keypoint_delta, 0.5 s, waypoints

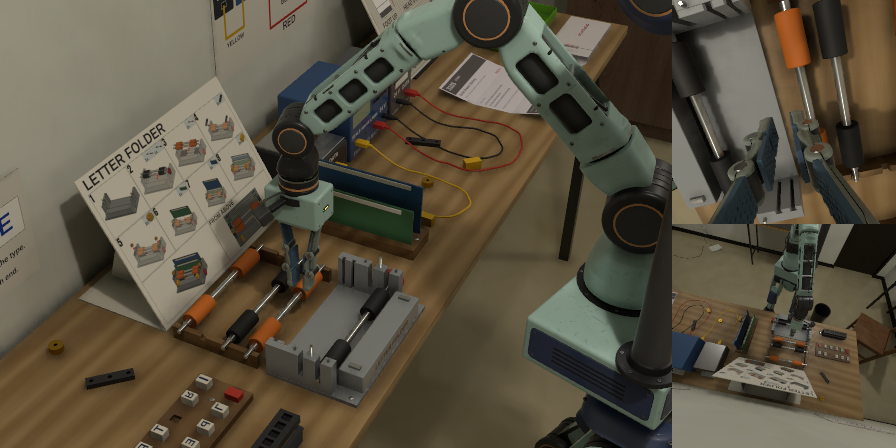R -60 1041 1299, 0 100 -1, -89 0 45, 16. Base. Camera 1150, 0 58 81, 100 0 0

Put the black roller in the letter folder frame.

R436523534497501500497501500 B500500500
